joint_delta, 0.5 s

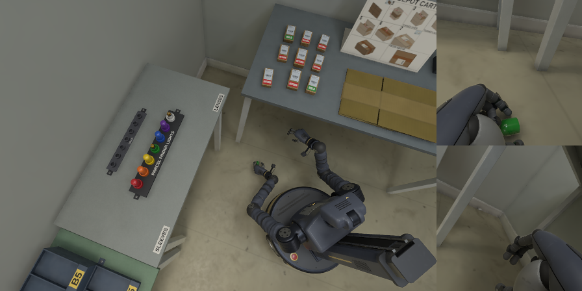R joints 26 17 -2 129 17 -93 10, 548 -231 368, 38 3 -93, 92 8 38, 37, tips 15 21 124, 23 73 125, 7 73 125, -9 40 66, -21 39 59. L joints 39 8 -88 72 -17 -70 159, 559 -33 22, 54 -46 -71, -64 -76 0, 26, tips 15 -18 124, 15 -75 126, 6 -44 74, -9 -40 65, -21 -39 59. Torso joints 21. Base. Camera 325 504 1777, 29 -18 -94, -52 -86 0

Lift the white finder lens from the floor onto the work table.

R500500500500500500500499t499500500i500500500r500500500l501500500 L475515535509473536465501t500500500i500500500m500500500r500500499l500500500 B500500500
